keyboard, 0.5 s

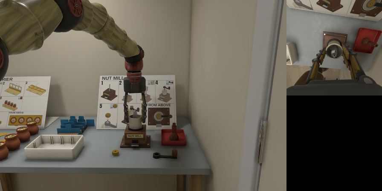R -41 323 878, 0 100 0, 99 0 12, 57. Camera 444, 0 25 97, 100 2 0

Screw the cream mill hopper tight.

> a1 r1 e11 x10
